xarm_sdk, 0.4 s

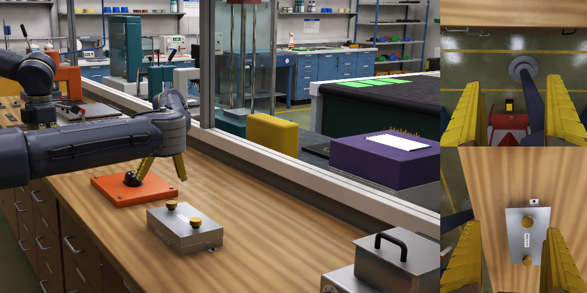R 714 -289 162, -5 13 -99, 70 -70 -13, 110. L 438 -89 278, 0 0 -100, -48 -88 0, 110. Camera -611 -1056 682, 89 38 -26, 39 -92 1
right.set_servo_cartesian([713.6, -289.4, 162.4, -172.8, -3.0, 44.6])
right.set_gripper_position(849)
left.set_servo_cartesian([438.0, -88.8, 277.8, 180.0, 0.0, -28.8])
left.set_gripper_position(849)

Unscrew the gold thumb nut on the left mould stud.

right.set_servo_cartesian([724.6, -304.7, 171.2, -177.6, -0.5, 36.3])
right.set_gripper_position(850)
left.set_servo_cartesian([437.8, -88.7, 278.0, 179.9, 0.0, -28.8])
left.set_gripper_position(850)
